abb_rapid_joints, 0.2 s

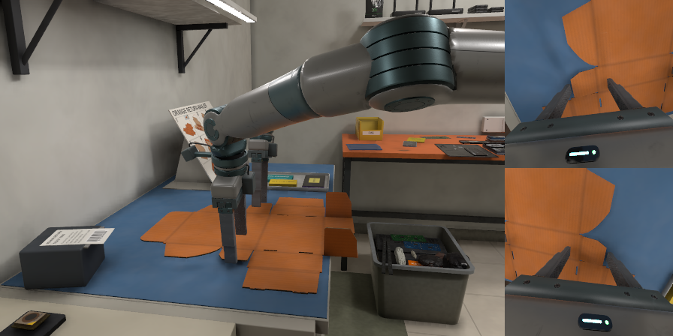R joints 96 20 -114 68 -68 64 -138, 742 -104 31, 0 19 -98, -1 -98 -19, 90. L joints 95 27 -113 69 -69 65 -145, 743 183 31, 1 -19 -98, 0 -98 19, 90. Torso joints 646. Base. Camera 562 947 374, 18 -96 -23, -98 -18 -2
T_ROB_R: MoveAbsJ [95.5,20.0,-113.8,67.7,-67.9,63.9,-138.2], vmax, fine, tool0;
T_ROB_R: g_MoveTo 90.2;
T_ROB_L: MoveAbsJ [95.3,27.4,-113.2,68.9,-68.6,65.4,-144.8], vmax, fine, tool0;
T_ROB_L: g_MoveTo 89.9;
Set_torso [645.8];
Set_base [0.0,0.0,0.0];

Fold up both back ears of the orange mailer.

T_ROB_R: MoveAbsJ [93.1,23.5,-109.6,68.2,-64.3,61.0,-142.8], vmax, fine, tool0;
T_ROB_L: MoveAbsJ [92.9,30.4,-109.3,68.6,-63.8,63.2,-150.1], vmax, fine, tool0;
Set_torso [646.8];
Set_base [0.0,0.1,0.0];
